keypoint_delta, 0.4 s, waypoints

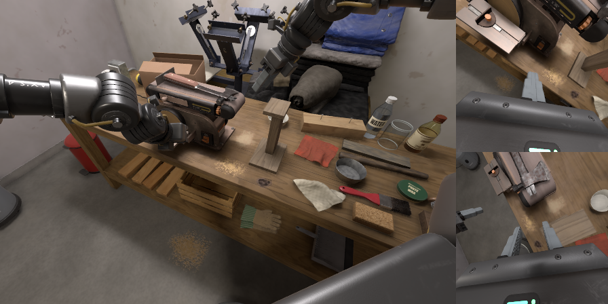R 104 285 569, -42 88 23, 67 13 73, 42. L -157 423 470, 14 78 62, 99 -13 -7, 0. Camera 630, 0 72 70, 100 0 0

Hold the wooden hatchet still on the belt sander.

R481546525472475515455466528 L520599533514450543506447550
